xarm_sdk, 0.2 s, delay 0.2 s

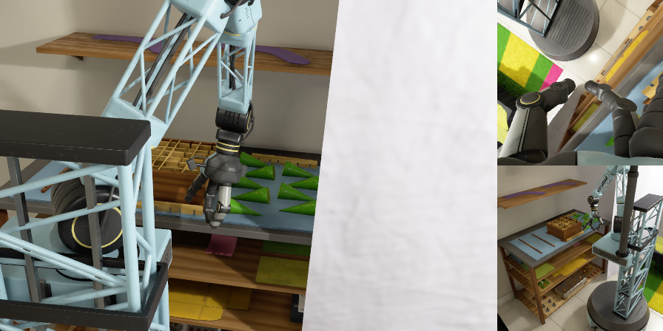R 413 -170 81, -27 15 -95, 86 48 -17, 15, tips 0 -20 176, 30 125 157, 0 18 178, -30 125 156. Base. Camera -720 -345 781, 90 7 -43, 9 -99 4
arm.set_servo_cartesian([413.1, -170.0, 81.2, -169.9, -15.2, 116.4])
arm.set_gripper_position(86)
arm.move_thumb(0.0, -20.4, 175.9)
arm.move_index(30.3, 124.7, 156.7)
arm.move_middle(0.0, 18.3, 177.8)
arm.move_ring(-30.3, 125.2, 156.4)
base.move(0.0, 0.0, 0.0)

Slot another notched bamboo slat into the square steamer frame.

arm.set_servo_cartesian([413.5, -171.4, 67.5, -170.1, -15.1, 116.5])
arm.move_thumb(0.0, -20.2, 175.3)
arm.move_index(30.3, 124.8, 156.6)
arm.move_middle(0.0, 18.1, 178.0)
arm.move_ring(-30.3, 126.1, 155.8)
base.move(0.1, 0.0, 0.0)
